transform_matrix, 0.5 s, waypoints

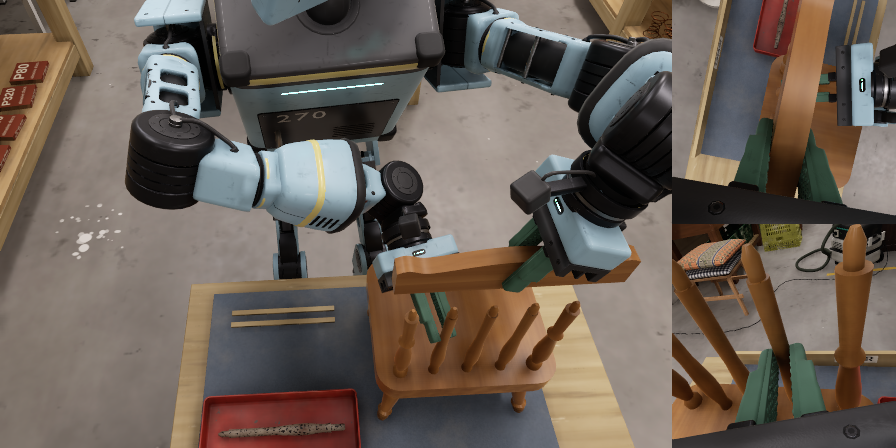R 585 85 279, 92 15 -35, 16 -99 0, 12. L 601 135 444, -3 -34 -94, -100 9 0, 20. Base. Camera 872 -94 921, -60 8 -79, 15 99 -1
right matrix: 0.346 0.161 0.924 0.585 0.060 -0.987 0.149 0.085 0.936 0.004 -0.351 0.279; gripper: 0.012
left matrix: -0.089 -0.996 -0.032 0.601 -0.934 0.095 -0.344 0.135 0.345 -0.001 -0.939 0.444; gripper: 0.020
base: 0.000 0.000 0.000

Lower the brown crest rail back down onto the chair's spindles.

right gripper: 0.027
left matrix: -0.090 -0.995 -0.033 0.602 -0.934 0.095 -0.344 0.135 0.346 0.000 -0.938 0.444; gripper: 0.000
